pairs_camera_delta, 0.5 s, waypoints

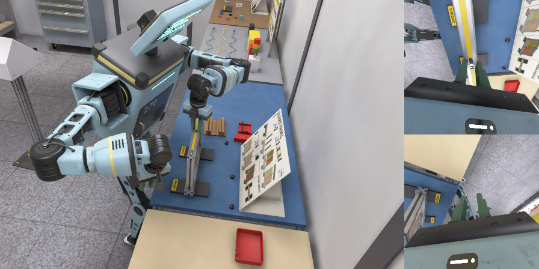R -194 178 1059, -32 64 70, -81 20 -55, 24. L -24 -27 1288, -7 78 62, 89 33 -31, 19. Base. Camera 1043, 6 -78 -63

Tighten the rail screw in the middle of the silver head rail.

R: position x=+0 y=+0 z=+0 | L: position x=+2 y=-2 z=-1 rotation rx=+4.2 ry=-47.8 rz=-39.2 grip=-1 | base forward=+0 left=+0 turn_left=+0.0
